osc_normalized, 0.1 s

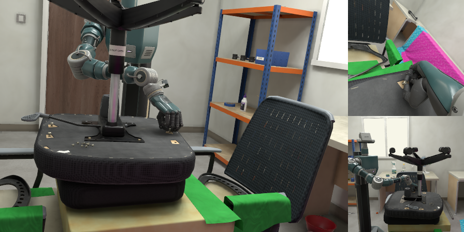R 375 408 817, 2 8 -100, 17 98 9, 0, tips 14 36 106, 21 54 108, 6 45 76, -10 41 68, -21 40 61. Camera 1526 888 1144, -91 -37 -21, -40 91 11

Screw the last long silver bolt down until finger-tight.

[0.000, 0.000, 0.000, 0.000, 0.000, 0.000, 1.00, 0.006, -0.001, 0.004, 0.000, 0.000, 0.000, 0.000, 0.000, 0.000, 0.000, 0.000, 0.000, 0.000, 0.000, 0.000]
